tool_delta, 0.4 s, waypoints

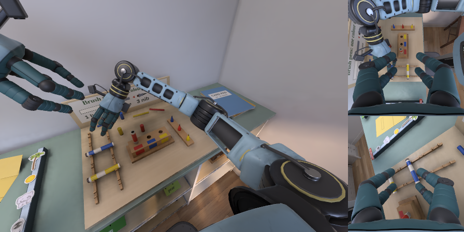R -265 326 303, -50 75 -42, -12 42 90, 43, tips 19 -30 131, 19 30 131, -19 29 131, -19 -29 131. L -217 133 216, 49 82 29, 51 0 -86, 39, tips 19 28 131, 19 -28 131, -19 -28 131, -19 28 131. Base. Camera 469, 0 67 75, 100 0 0

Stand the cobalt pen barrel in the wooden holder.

R498506575487498434501t500500500i500500500m500500500r500500500 Lt500500500i500500500m500500500r500500500 B500500500
